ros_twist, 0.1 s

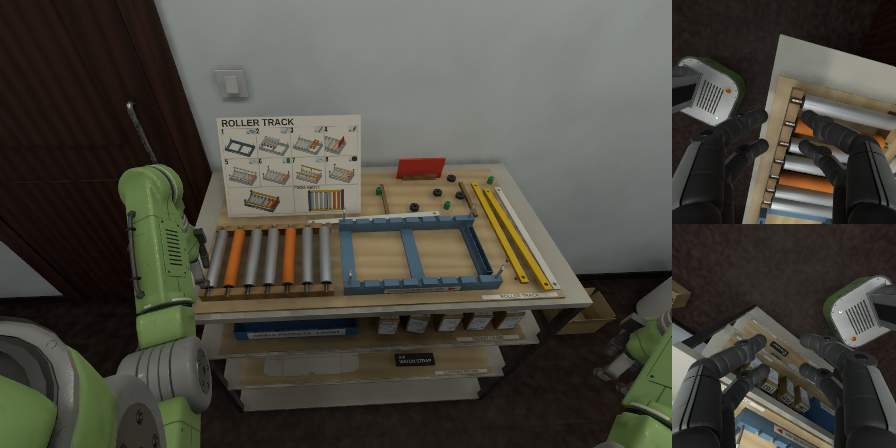R 442 -423 1025, 0 0 -100, -85 53 0, 34, tips 18 -25 147, 18 24 146, -18 24 146, -18 -24 146. L 441 428 1025, 0 0 -100, 87 49 0, 34, tips 18 25 146, 18 -25 147, -18 -25 147, -18 25 147. Base. Head 14 47. Camera 105 25 1647, 66 16 -73, 24 -97 0

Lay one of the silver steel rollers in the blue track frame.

right_twist: {linear: {x: 0.008, y: -0.003, z: -0.004}, angular: {x: 0.00, y: 0.00, z: 0.00}}
right_gripper: {position: 0.034}
right_thumb: {thumb_x: 0.000, thumb_y: 0.000, thumb_z: 0.000}
right_index: {index_x: 0.000, index_y: 0.000, index_z: 0.000}
right_middle: {middle_x: 0.000, middle_y: 0.000, middle_z: 0.000}
right_ring: {ring_x: 0.000, ring_y: 0.000, ring_z: 0.000}
left_twist: {linear: {x: 0.007, y: -0.003, z: -0.002}, angular: {x: 0.00, y: 0.00, z: 0.00}}
left_gripper: {position: 0.035}
left_thumb: {thumb_x: 0.000, thumb_y: 0.000, thumb_z: 0.000}
left_index: {index_x: 0.000, index_y: 0.000, index_z: 0.000}
left_middle: {middle_x: 0.000, middle_y: 0.000, middle_z: 0.000}
left_ring: {ring_x: 0.000, ring_y: 0.000, ring_z: 0.000}
cmd_vel: {linear: {x: 0.190, y: -0.193}, angular: {z: 0.03}}
head: {pan: 0.00, tilt: 0.00}
